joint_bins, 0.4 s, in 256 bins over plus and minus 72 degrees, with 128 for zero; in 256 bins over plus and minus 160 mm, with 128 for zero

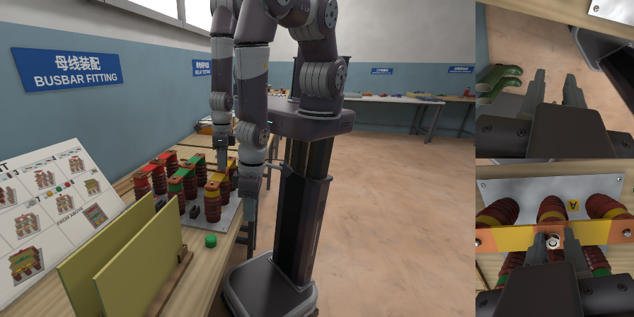R joints -38 23 40 112 7 4 -110, 280 -12 1020, 0 1 -100, 61 79 1, 25. L joints 8 33 38 113 4 -4 -56, 324 228 983, 0 0 -100, -70 -72 0, 27. Torso joints 903. Base. Camera 618 631 1351, -49 -78 -39, -85 53 1

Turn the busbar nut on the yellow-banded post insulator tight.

127 125 132 125 121 129 90 35 128 128 128 128 127 128 128 73 128 128 128 128
